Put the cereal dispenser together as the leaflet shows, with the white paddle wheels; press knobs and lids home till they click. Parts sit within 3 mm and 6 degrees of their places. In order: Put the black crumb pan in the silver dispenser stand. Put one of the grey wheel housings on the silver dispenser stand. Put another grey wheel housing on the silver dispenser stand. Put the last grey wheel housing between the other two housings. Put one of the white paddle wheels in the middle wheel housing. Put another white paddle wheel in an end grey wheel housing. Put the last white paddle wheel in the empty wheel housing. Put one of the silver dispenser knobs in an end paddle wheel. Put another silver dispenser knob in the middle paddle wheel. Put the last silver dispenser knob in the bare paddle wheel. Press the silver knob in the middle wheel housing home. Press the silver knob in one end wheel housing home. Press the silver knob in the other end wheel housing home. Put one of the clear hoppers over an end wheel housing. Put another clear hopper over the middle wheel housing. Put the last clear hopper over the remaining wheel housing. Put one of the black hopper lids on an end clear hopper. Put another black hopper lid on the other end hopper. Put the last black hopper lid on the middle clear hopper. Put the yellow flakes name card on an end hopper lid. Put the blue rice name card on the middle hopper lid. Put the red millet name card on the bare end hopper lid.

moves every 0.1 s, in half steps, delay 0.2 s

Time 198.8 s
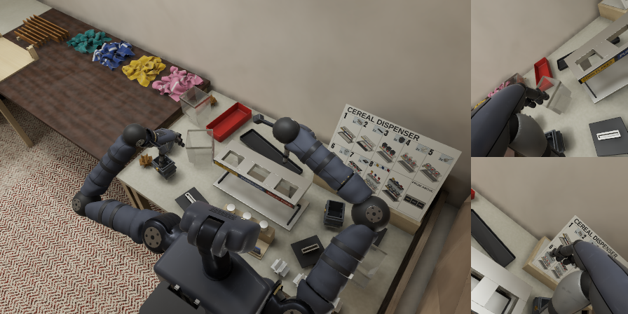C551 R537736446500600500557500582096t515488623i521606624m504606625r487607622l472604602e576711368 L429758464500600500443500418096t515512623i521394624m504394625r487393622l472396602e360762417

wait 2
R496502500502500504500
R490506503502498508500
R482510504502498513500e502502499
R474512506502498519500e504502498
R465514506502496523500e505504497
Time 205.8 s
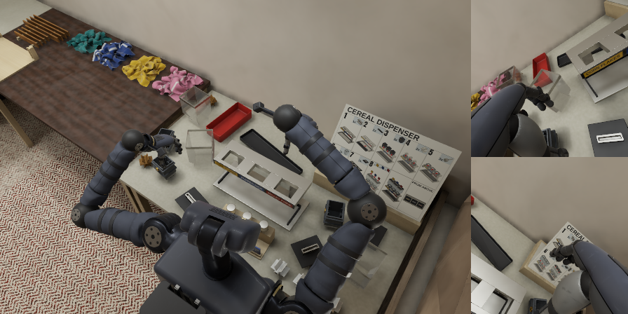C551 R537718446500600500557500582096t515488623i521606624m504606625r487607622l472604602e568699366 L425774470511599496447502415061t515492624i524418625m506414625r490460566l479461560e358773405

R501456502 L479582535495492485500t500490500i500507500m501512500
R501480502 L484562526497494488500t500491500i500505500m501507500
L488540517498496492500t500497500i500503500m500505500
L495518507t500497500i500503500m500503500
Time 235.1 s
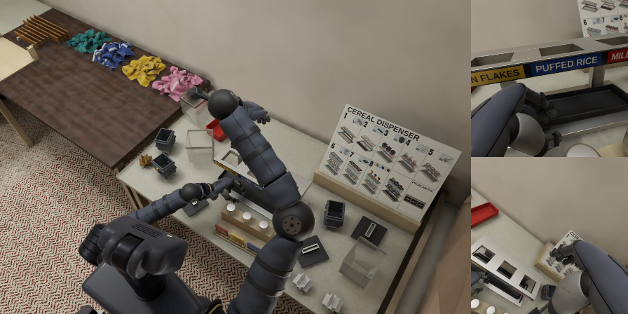C551 R497695431500600500558500582096t515488623i521606624m504606625r487607622l472604602e522685351 L487814450558581488450523416020t515471625i523436625m506436626r490459564l479460558e373805411

Lr500501501
L502500499
hold
L500500500
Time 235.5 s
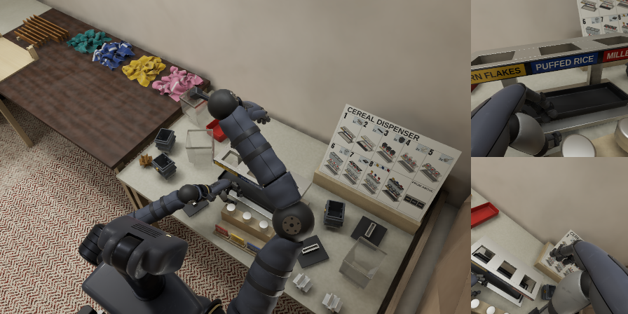C551 R497695431500600500558500582096t515488623i521606624m504606625r487607622l472604602e522685351 L486814449557581487450522416020t515471625i523436625m506436626r490460566l479461559e372805410

L505504506503502501500
L509508513505504502500
L513510518507504501500
L513510518507504501500
L513512518507502501500
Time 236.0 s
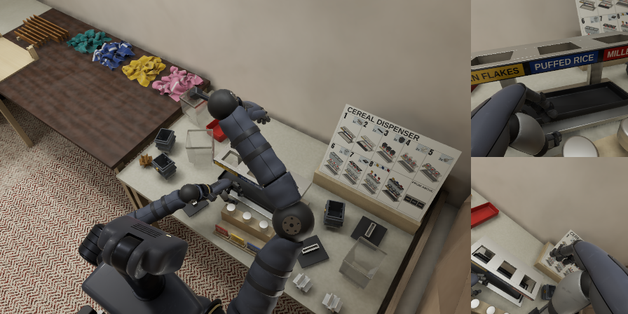C551 R497695431500600500558500582096t515488623i521606624m504606625r487607622l472604602e522685351 L487815451556582488448524418020t515471625i523436625m506436626r490460566l479461559e374805411

L512510519506502499500
L510510515507502496500
L509510513507500496500e502500504
L507510510502500499500
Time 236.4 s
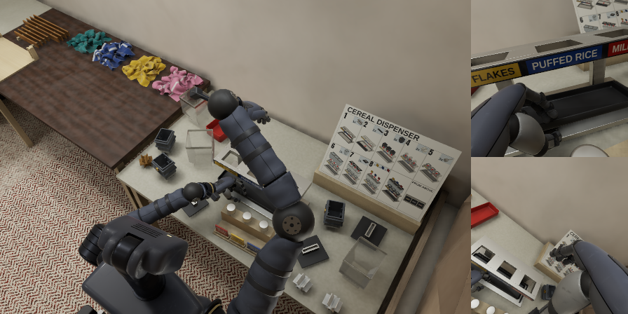C551 R497695431500600500558500582096t515488623i521606624m504606625r487607622l472604602e522685351 L490817455557582491447528420020t515471625i523436625m506436626r490460566l479461559e376804413

L506506508497500504500
L505502506494500505500
L504502503494500505500
L501502502494500505500
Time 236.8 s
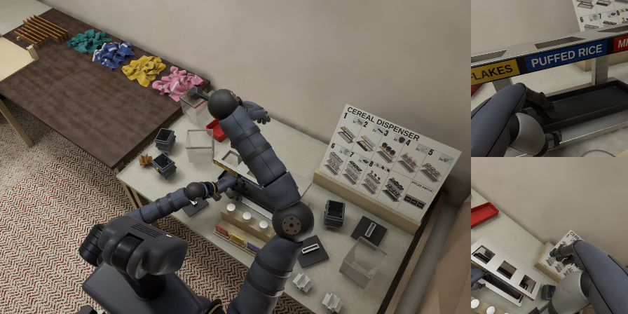C551 R497695431500600500558500582096t515488623i521606624m504606625r487607622l472604602e522685351 L492819457556583491446527420020t515471625i523436625m506436626r490460566l479461559e377803415

L501502502494500505500
L502502504492500506500
L504506503492500506500
L504510504495500503500
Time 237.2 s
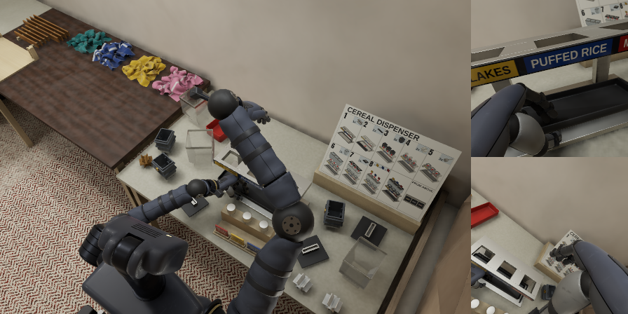C551 R497695431500600500558500582096t515488623i521606624m504606625r487607622l472604602e522685351 L492820457552584486445521419020t515471625i523436625m506436626r490460566l479461559e379802417

L504514504496500502500
L502510504
L501504502
Lm500499500
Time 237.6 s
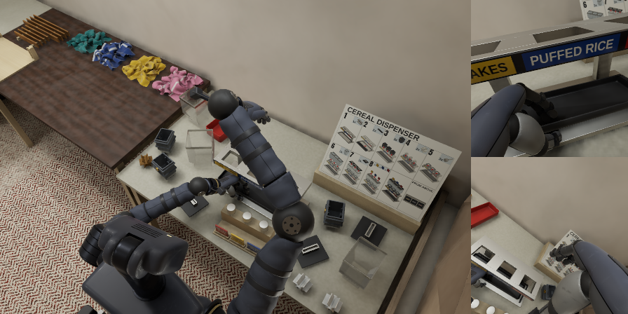C551 R497695431500600500558500582096t515488623i521606624m504606625r487607622l472604602e522685351 L493822458551585484445518418020t515471625i523436625m506437625r490460566l479461559e381802417

Lm500498500
Lt500494500i500504500m500504500
L501506502i500505500
Lt500494500i500505500
L500508500t500494499i500505500m500505500
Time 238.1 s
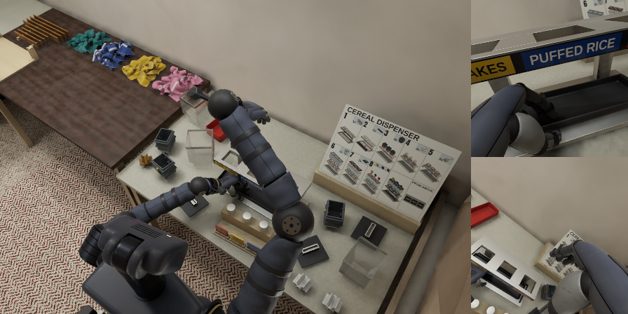C551 R497695431500600500558500582096t515488623i521606624m504606625r487607622l472604602e522685351 L493822459551585484445518418012t515466625i523440625m507439625r490460566l479461559e381802417

Lt500494500i500505500
Lt500499500i500505500m499505500
Li500506500m499505500
Li500505500m499506500
